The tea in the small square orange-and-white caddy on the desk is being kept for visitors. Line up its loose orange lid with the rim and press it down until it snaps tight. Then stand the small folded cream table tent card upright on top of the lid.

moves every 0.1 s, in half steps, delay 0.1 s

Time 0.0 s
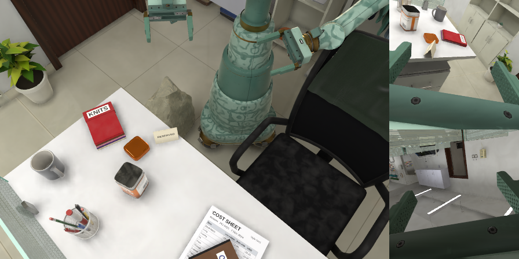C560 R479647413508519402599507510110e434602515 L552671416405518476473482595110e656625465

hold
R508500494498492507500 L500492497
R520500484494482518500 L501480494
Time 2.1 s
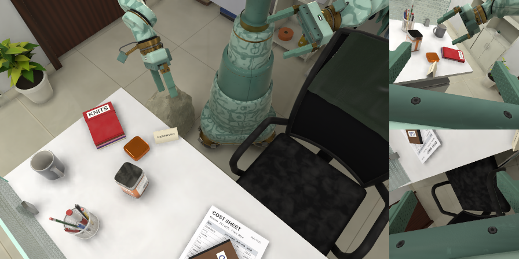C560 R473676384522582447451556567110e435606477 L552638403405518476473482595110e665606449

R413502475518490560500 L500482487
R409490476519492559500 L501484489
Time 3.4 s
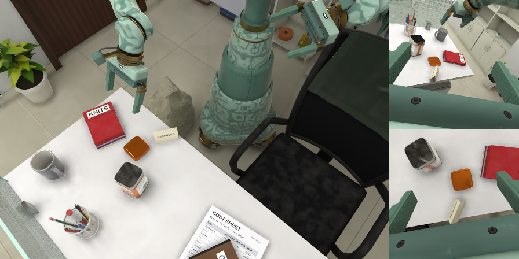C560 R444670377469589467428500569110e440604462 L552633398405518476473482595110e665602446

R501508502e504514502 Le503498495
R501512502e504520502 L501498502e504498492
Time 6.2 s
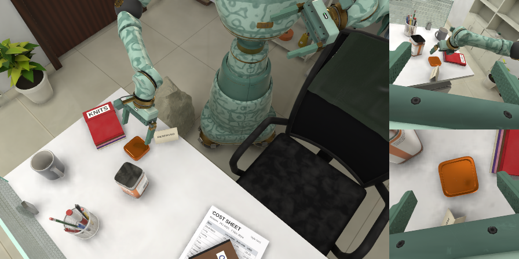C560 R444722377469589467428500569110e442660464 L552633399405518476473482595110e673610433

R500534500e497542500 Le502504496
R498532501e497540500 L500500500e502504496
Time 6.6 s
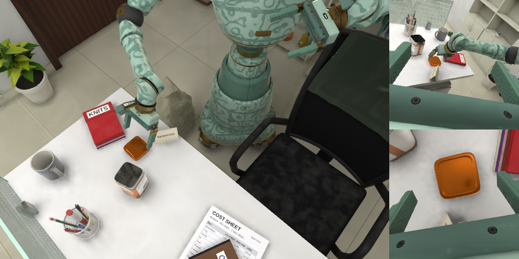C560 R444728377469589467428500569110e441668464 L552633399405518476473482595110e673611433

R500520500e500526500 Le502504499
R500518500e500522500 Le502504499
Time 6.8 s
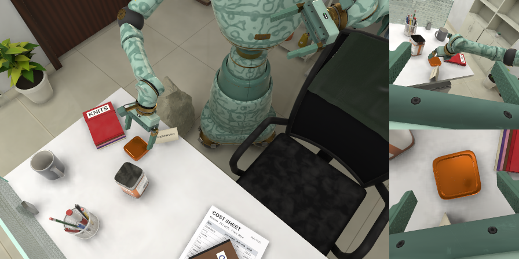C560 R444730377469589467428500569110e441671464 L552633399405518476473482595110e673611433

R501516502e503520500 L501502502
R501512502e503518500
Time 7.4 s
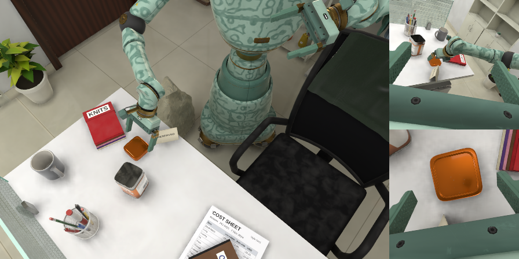C560 R444733377469589467428500569110e441675464 L552633399404518476473483595110e673612433

R500502500500500500486
R495516497
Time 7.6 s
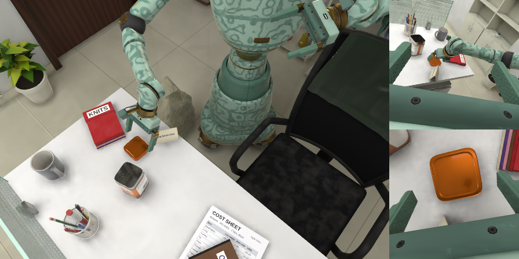C560 R444733377469589467428500569097e441675464 L553633399404518476473482595110e673612433

R488532494
R484540490500498500500
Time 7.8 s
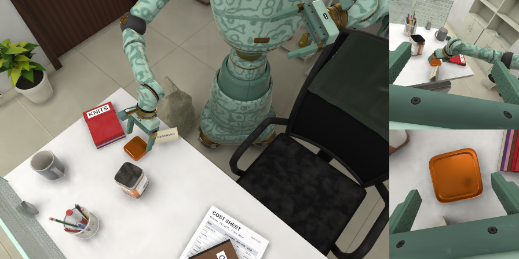C560 R443736376469589468428500569096e442676464 L553633399404518476473482595110e673612433

R484538487
R487526490
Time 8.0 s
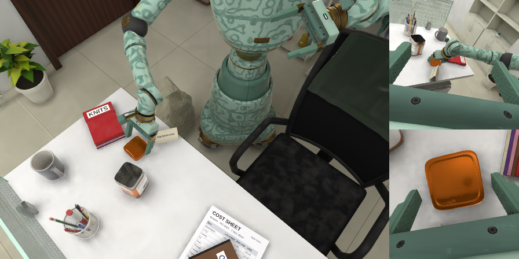C560 R441741375469589467427500568096e444677462 L552633399404518476473482595110e673612433

R492518493
R493508495
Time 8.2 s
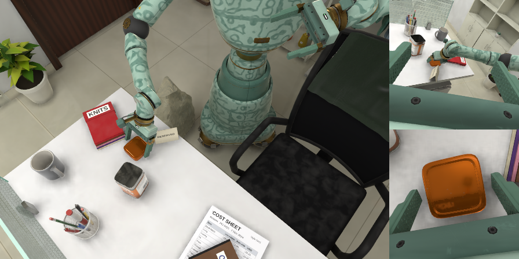C560 R440743374469589467427500568096e445678462 L553633399404518476473482595110e673612433

R496504498
hold
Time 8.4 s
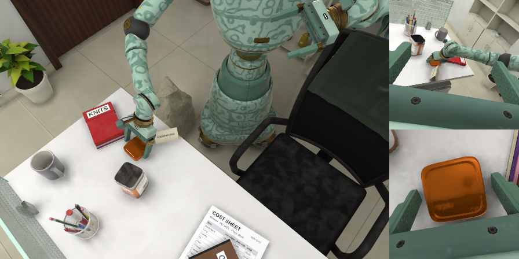C560 R440743374469589467427500568096e445678461 L553633399404518476473482595110e673612433

hold
R501500502500500500460
R500500500500500500460
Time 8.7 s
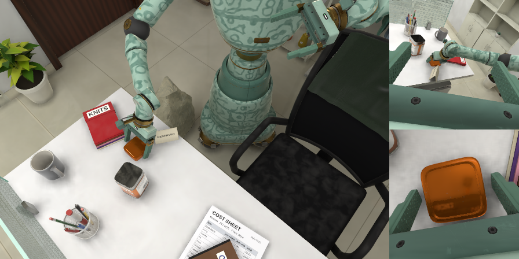C560 R440743374469589467427500568096e445678462 L553633399404518476473482595110e673612432

R500500500500500500460
R500500500500500500490
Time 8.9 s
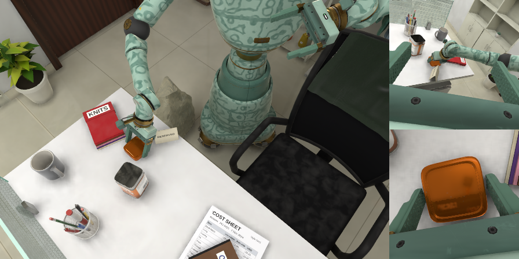C560 R440743374469589467427500568081e445678461 L553633399404518476473482595110e673612432

R501500502500500500490
R501500502500500500490
hold
R500500500
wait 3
R497476497500498500500
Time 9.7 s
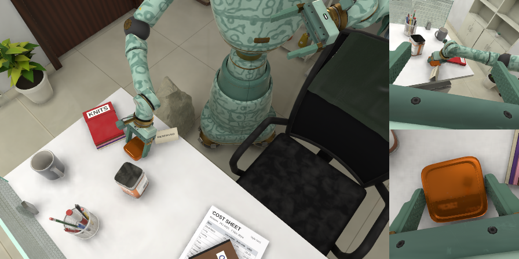C560 R440743374469589467427500568081e445678461 L553634399404518476473482595110e673612432

R492448493500496500500
R490422490498494501500
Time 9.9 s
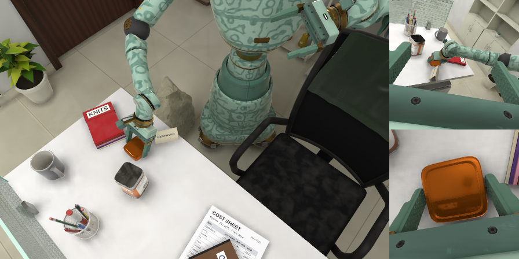C560 R440740373469589467426500568081e443676461 L553634399404518476473482595110e673612432

R490408488500490500500
R489402483500488500500
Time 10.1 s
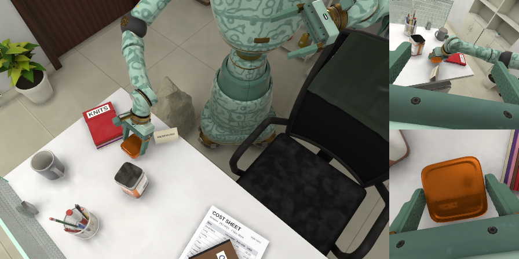C560 R438732372470589466425500566081e440673461 L552633399404518476473482595110e673612432

R488400479500488500500
R490404475500490500500
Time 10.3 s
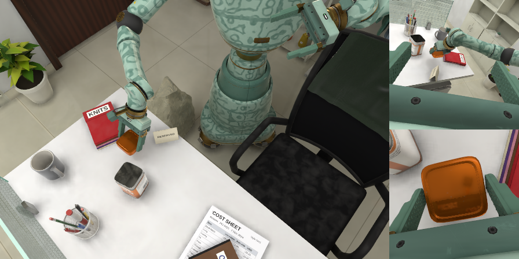C560 R437721370472589464422500562081e438669460 L553633399404517476473482595110e673612432

R492408465500490500500
R499426444500488500500
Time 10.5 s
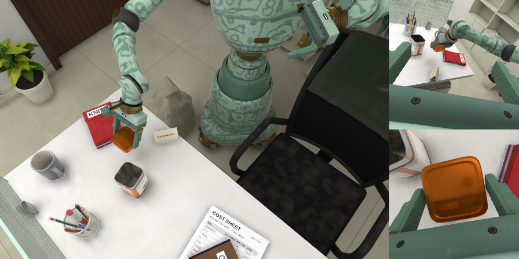C560 R436711367473589463420500559081e437665457 L552634399404518476473482595110e673612432

R508450424500488500500
R516482412500490500500
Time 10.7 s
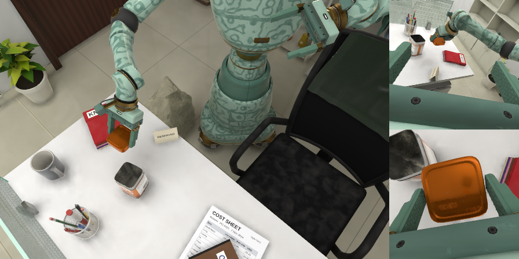C560 R436704360475589462417500555081e441665450 L552633399404518476473483595110e673612432

R519508410498490501500
R520526420498490501500
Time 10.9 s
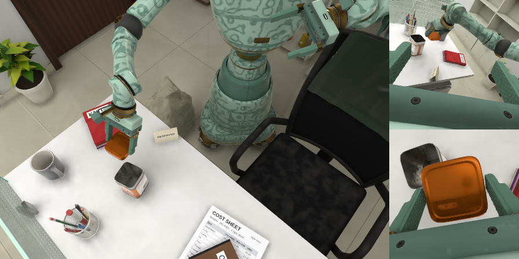C560 R439704349477590462414500552081e447665441 L553634399405518476473482595110e673612432

R518532434498492501500
R513530456498494501500
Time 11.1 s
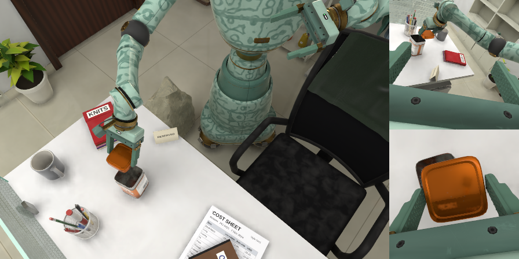C560 R440706343478590461413500549081e452664435 L552634399404518476473482595110e673612432

R508526475
R502516490497498500500
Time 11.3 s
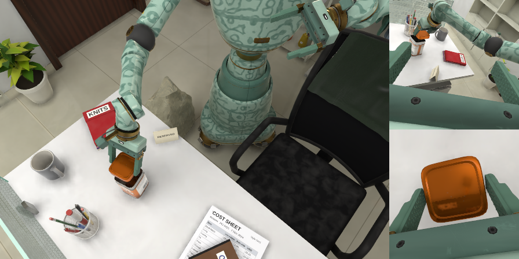C560 R441709339479589461412500548081e455664432 L553634399404518476473482595110e673612432

R500506497
hold
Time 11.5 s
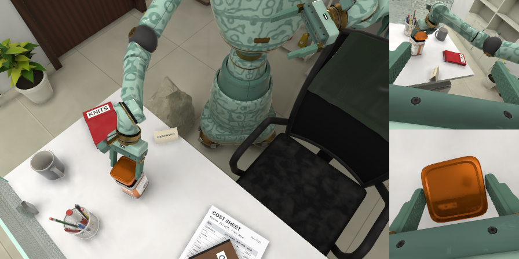C560 R442711338479589460412500547081e455664432 L553634399404518476473482595110e673612432

hold
R499510498505500491500
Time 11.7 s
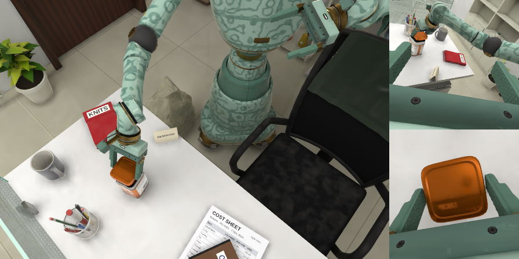C560 R442711338479589460412501547081e455664432 L553634399404518476473482595110e673612432

R498520494508500481500
R501520494505500483500
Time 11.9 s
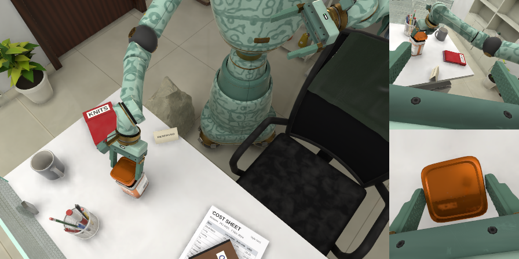C560 R441712337483591462412503547081e457663430 L553633399404518476473482595110e673612433

R502516499
R505508503
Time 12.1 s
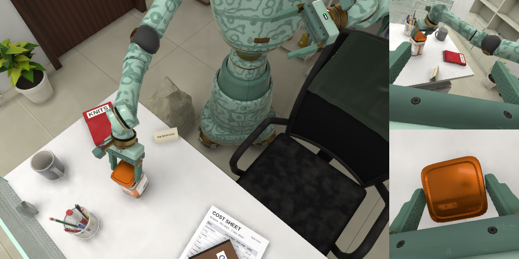C560 R442714337488592463412507547081e458662429 L553634398404518476473482595110e673612432

R511504507500500503500
R508502504498500507500
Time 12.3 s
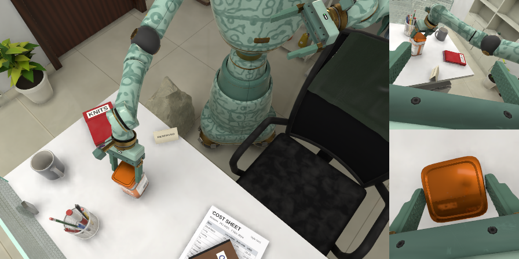C560 R442715337488592463412507547081e458663430 L553634399404518476473482595110e673612432

R504504502496500511500
R501506502496498514500
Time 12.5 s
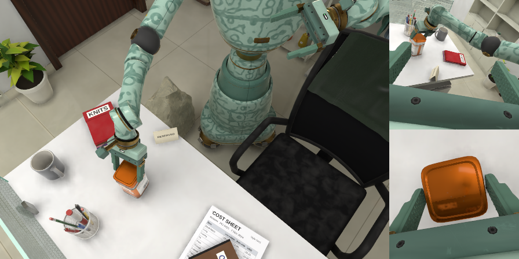C560 R443716337485591462412505547081e457664431 L552634399404518476473482595110e673612432

R500508500496498511500
R500506500497500505500
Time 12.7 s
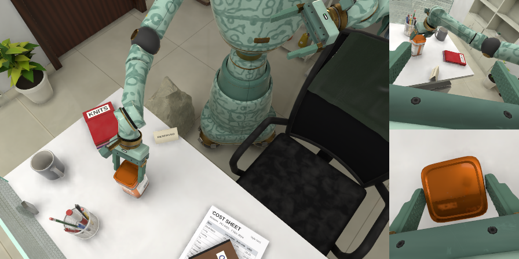C560 R443716337480590460411501546081e457666432 L552634399404518476473482595110e673612432

hold
hold
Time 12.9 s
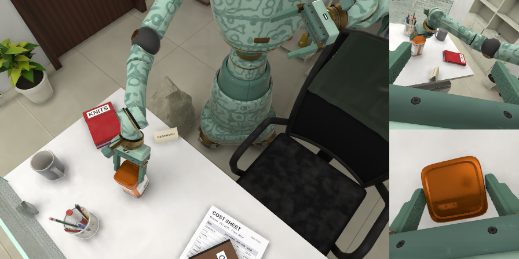C560 R443717337479589460411500547081e457666432 L553634399404518476473482595110e673612432

hold
hold
hold
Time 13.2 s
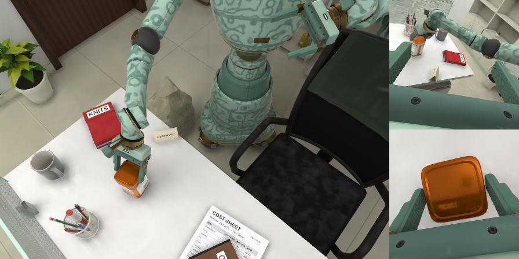C560 R443717337479589460412500547081e457666432 L553634399404518476473482595110e673612432

R498496501
R498496501501500502500
hold
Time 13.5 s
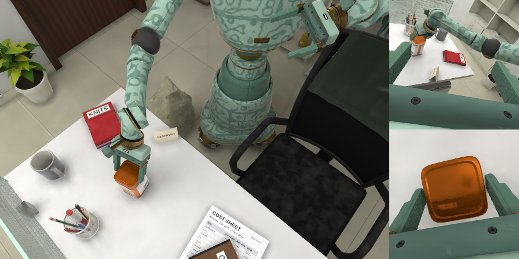C560 R443717337479589460412500547081e457666432 L553634399404518476473482595110e673612432

hold
hold
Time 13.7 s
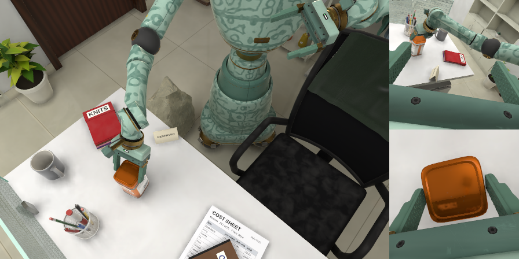C560 R443717337478589460412499547081e457666432 L553634399404518476473482595110e673612432

R500504500
R502508499
hold
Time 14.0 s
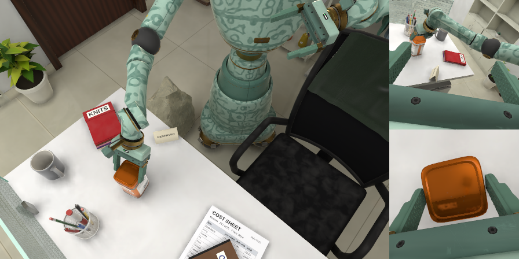C560 R443718337478589460412499547081e458666431 L552634399404518476473482595110e673612432

R501502502500500500515
R501500502
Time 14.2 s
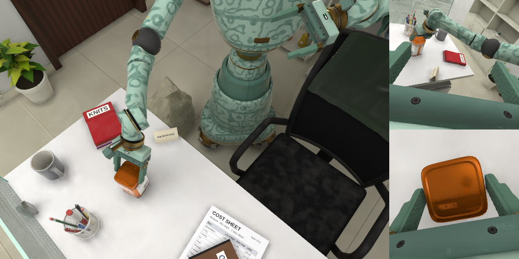C560 R443718337478589460412499547081e458666431 L553634399404518476473482595110e673612432

hold
hold
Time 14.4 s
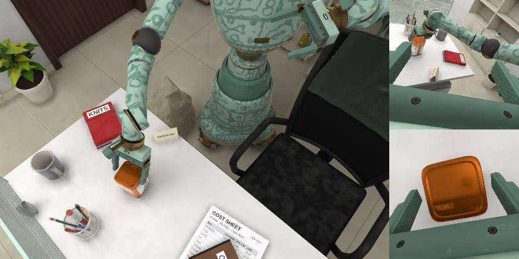C560 R443718337478589460412499547096e458666431 L553634399404518476473482595110e673612432

R500496500
R500480500
R500464500
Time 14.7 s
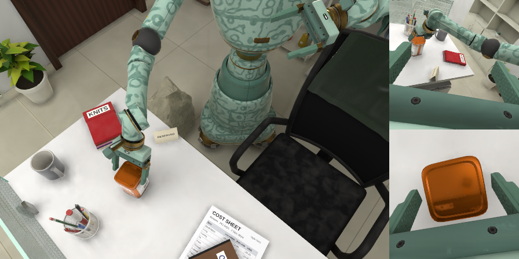C560 R443718337478589460412499547096e458666431 L553634399404518476473482595110e673612432

R499466498
R496480495499498498460
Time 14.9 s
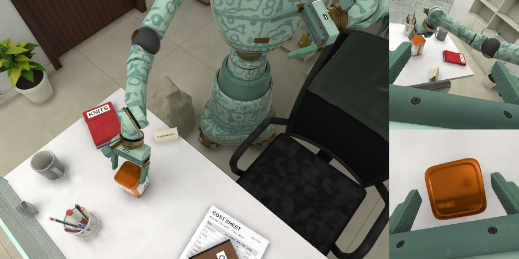C560 R443714337479589460412500547096e457665431 L553634399404518476473482595110e673612432

R496496495499498498460
R496504498500500500467
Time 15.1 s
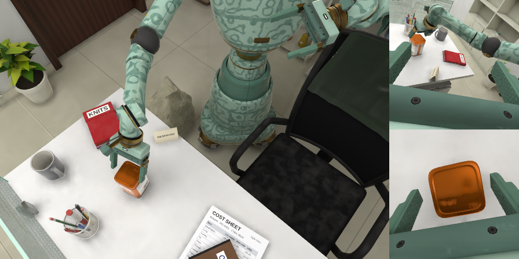C560 R443712336479589460411500546063e457664431 L553634399404518476473482595110e673612432

R500504500
hold
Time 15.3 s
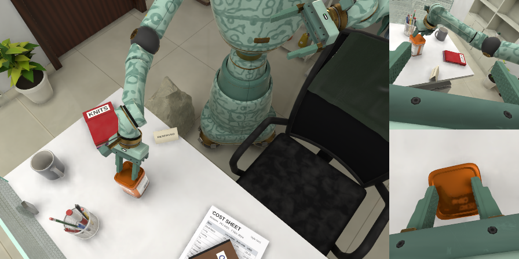C560 R442713336479589460411500546046e457664431 L552634399404518476473482595110e673612432

hold
hold
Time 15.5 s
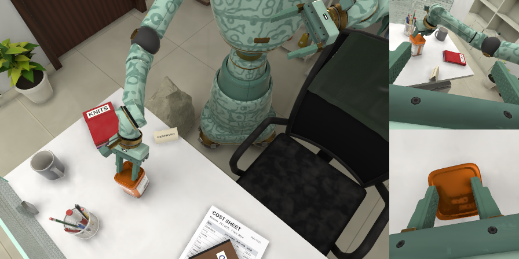C560 R443713336479589460411500546046e457664431 L553634399404518476473482595110e673612432

R498506501
R498512501
R498516501
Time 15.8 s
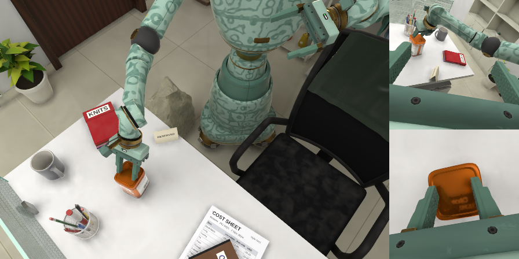C560 R442714336479589460411500546046e458664431 L553634399404518476473482595110e673612432

R500518500
R501524502
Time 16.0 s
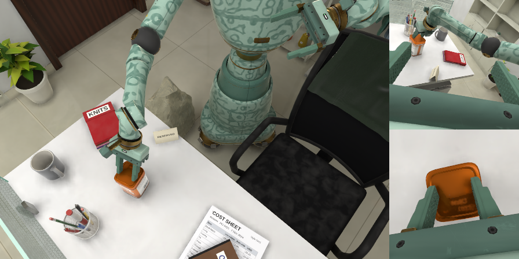C560 R442715336479589459411500546046e458665431 L553633399404517476473483595110e673612432

R501530502
R500532500
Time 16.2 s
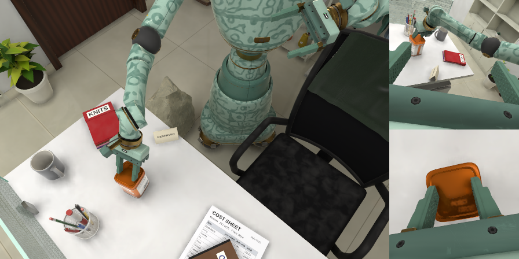C560 R442715336478589459411500546046e458665431 L553633399404517476473483595110e673612432

R500532500 L496500495
hold
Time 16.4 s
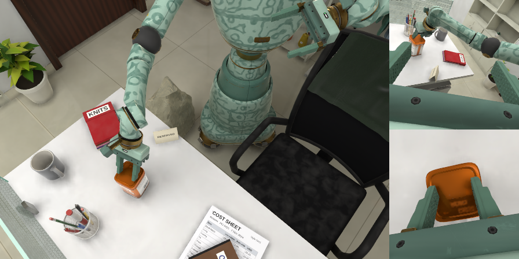C560 R442715336478588459411500546046e458665431 L553633399404517476473483595110e673612432

hold
hold
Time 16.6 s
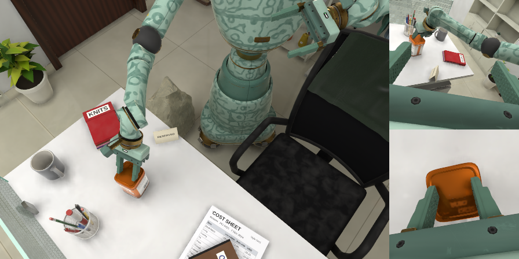C560 R442715336478588458411500546046e458665431 L553633399404517476473483595110e673612432

R500500500502500499500
R502474506500500500500
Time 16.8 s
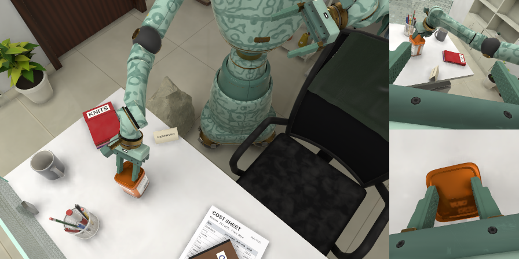C560 R442715336478589459411499546046e458665431 L553633399404517476473483595110e673612432

R512464521498506501500e475502523
R528468544497514500500
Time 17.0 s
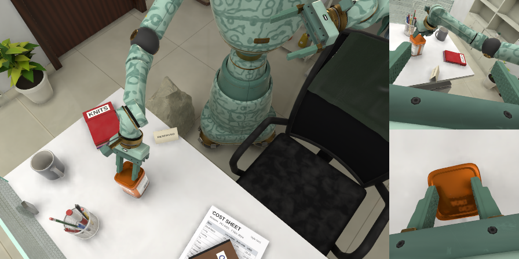C560 R443711338477588459412499548046e455665433 L552634398404518476473482595110e673612432

R543484563499524498500
R552496574500532500500
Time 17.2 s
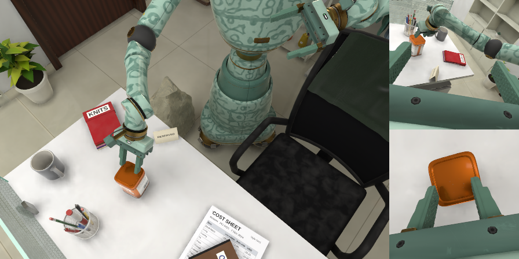C560 R447709344474588460416500554046e453668438 L552633399404517476473483595110e673612432

R556506578500538500500
R560508580500540500500
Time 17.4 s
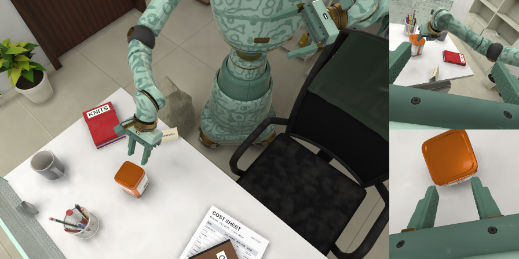C560 R453710352468588463424500565046e452672442 L552633398404518476473482595110e673612432

R560510580500540500500
R559514579500538503500
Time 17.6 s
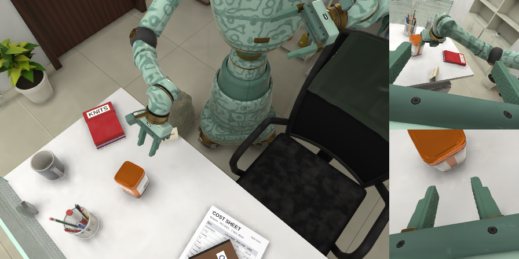C560 R459710360463587468434500575046e454676445 L552633399404517476473482595110e673612432

R559520579500538503500
R559524579500540500500e547552523
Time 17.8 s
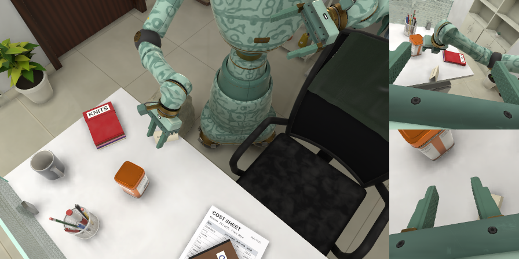C560 R465712368458587472444500583046e458681447 L552633399404518476473482595110e673612432

R557528580500540500500
R555530577500538500500e586568539
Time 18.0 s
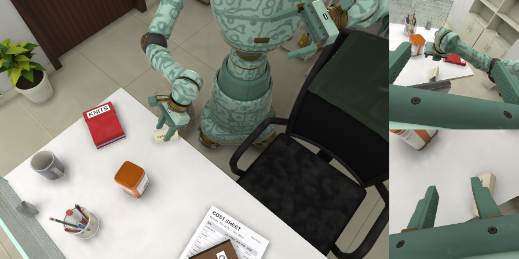C560 R471715377455587478457500590046e463687450 L552633399404518476473482595110e673612432

R545534569498534501500e602568543
R534536558500530503500e598556544
